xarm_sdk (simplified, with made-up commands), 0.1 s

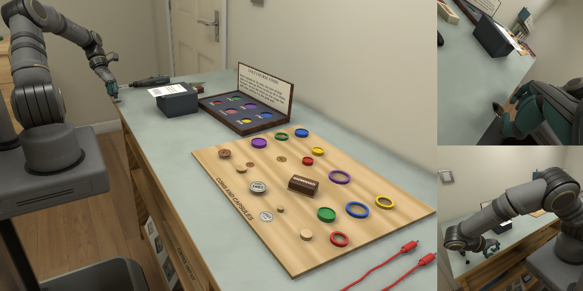R 270 307 17, 1 -8 -100, 14 -99 8, 12, tips 14 23 90, 14 57 91, 5 37 61. Base. Camera 135 -854 456, 37 78 -50, 90 -43 0
arm.set_servo_cartesian([269.7, 306.8, 17.2, 175.2, 0.0, 8.1])
arm.set_gripper_position(123)
arm.move_thumb(14.3, 22.6, 90.1)
arm.move_index(14.3, 57.0, 90.8)
arm.move_middle(5.1, 36.7, 61.1)
base.move(0.0, 0.0, 0.0)

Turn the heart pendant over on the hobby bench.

arm.set_servo_cartesian([263.1, 306.8, 26.3, 168.0, 0.1, 19.1])
arm.set_gripper_position(131)
arm.move_thumb(14.3, 21.9, 90.4)
arm.move_index(14.4, 56.9, 91.6)
arm.move_middle(5.1, 36.6, 62.3)
